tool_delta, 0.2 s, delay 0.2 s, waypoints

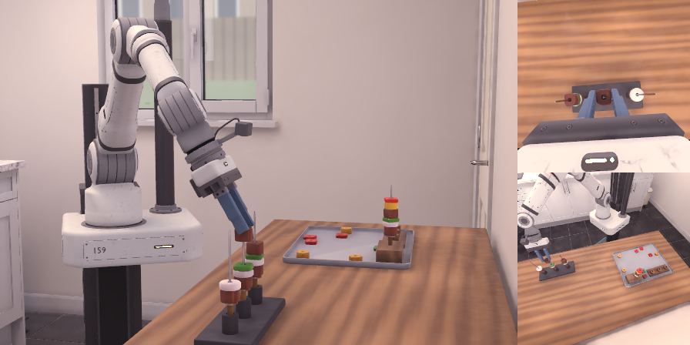R -27 248 1276, 48 87 -11, -24 1 -97, 29. Base. Camera 432, 0 12 99, 100 0 0

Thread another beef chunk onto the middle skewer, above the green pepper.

R479501537500500499499 B500500500
